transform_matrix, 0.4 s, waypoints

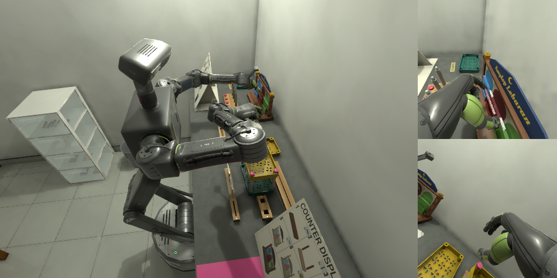R 454 86 286, 52 14 -84, 81 22 54, 39, tips 15 20 124, 23 74 125, 7 74 125, -10 40 66, -21 39 59. L 612 558 156, 67 -1 -74, 3 -100 5, 47, tips 16 -4 124, 15 -88 125, 6 -45 64, -10 -42 57, -22 -42 52. Base. Camera 226 -681 925, 0 72 -69, 99 -9 -8
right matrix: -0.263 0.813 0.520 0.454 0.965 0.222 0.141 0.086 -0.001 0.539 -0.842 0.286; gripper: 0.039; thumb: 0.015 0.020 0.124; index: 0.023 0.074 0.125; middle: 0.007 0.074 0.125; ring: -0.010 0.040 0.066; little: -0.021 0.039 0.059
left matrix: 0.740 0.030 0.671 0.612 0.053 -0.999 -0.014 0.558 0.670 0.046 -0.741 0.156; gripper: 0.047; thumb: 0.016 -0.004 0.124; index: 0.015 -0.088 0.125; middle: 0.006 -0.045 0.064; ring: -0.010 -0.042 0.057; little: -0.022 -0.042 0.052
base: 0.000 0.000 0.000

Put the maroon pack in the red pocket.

right matrix: -0.254 0.819 0.515 0.454 0.967 0.215 0.135 0.086 -0.001 0.532 -0.846 0.286; ring: -0.010 0.040 0.065
left matrix: 0.741 0.029 0.671 0.613 0.052 -0.999 -0.014 0.556 0.669 0.045 -0.742 0.153; gripper: 0.032; thumb: 0.014 -0.012 0.124; index: 0.015 -0.079 0.125; middle: 0.006 -0.045 0.065; little: -0.021 -0.041 0.052
